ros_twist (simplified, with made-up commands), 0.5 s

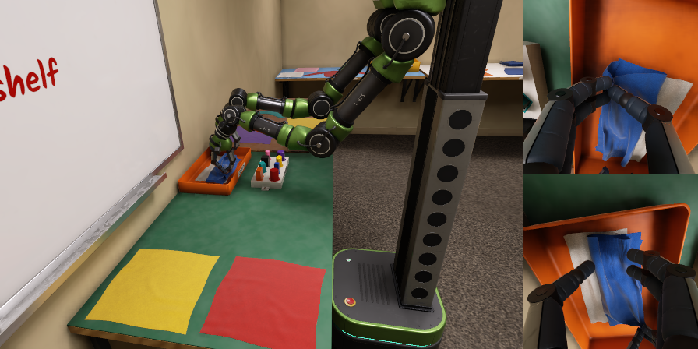R 726 -112 69, 0 1 -100, -100 4 0, 39, tips 0 -29 145, 12 28 147, -12 27 147. L 680 81 55, -3 0 -100, 100 7 -3, 0, tips 0 5 144, 12 -7 145, -12 -7 145. Base. Camera 263 1164 614, 21 -86 -46, -98 -21 -6

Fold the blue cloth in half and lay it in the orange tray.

right_twist: {linear: {x: 0.000, y: 0.000, z: 0.000}, angular: {x: 0.00, y: 0.00, z: 0.00}}
right_gripper: {position: 0.040}
right_thumb: {thumb_x: 0.000, thumb_y: 0.000, thumb_z: 0.000}
right_index: {index_x: 0.000, index_y: 0.000, index_z: 0.000}
right_middle: {middle_x: 0.000, middle_y: 0.000, middle_z: 0.000}
left_twist: {linear: {x: 0.018, y: 0.003, z: -0.024}, angular: {x: 0.00, y: -0.01, z: 0.00}}
left_gripper: {position: 0.000}
left_thumb: {thumb_x: 0.000, thumb_y: 0.000, thumb_z: 0.000}
left_index: {index_x: 0.000, index_y: 0.000, index_z: 0.000}
left_middle: {middle_x: 0.000, middle_y: 0.000, middle_z: 0.000}
cmd_vel: {linear: {x: 0.000, y: 0.000}, angular: {z: 0.000}}
